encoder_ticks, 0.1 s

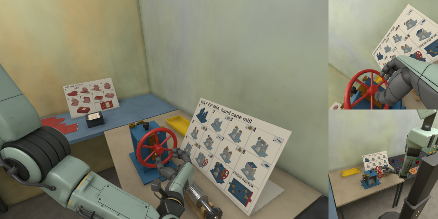R joints 45 14 44 88 -91 -33, 513 -72 152, 11 99 -3, 99 -11 0, 47, tips 19 23 149, 31 90 150, 8 89 150, -13 48 80. Torso joints 821. Base. Camera 261 -510 553, 47 79 -38, 83 -54 -10
2562,2207,2548,3052,1015,1670,47,19,23,149,31,90,150,8,89,150,-13,48,80,821,0,0,2048

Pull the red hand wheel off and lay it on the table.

2560,2215,2516,3061,1011,1656,48,19,23,149,31,89,149,8,89,150,-14,49,79,821,0,0,2048
